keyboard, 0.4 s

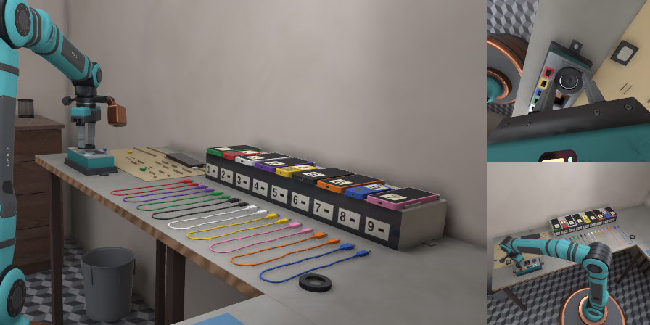R -507 290 1620, 0 100 0, 21 0 98, 50. Camera 360, 1 20 98, 100 -5 0

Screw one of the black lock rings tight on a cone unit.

> e42 x4
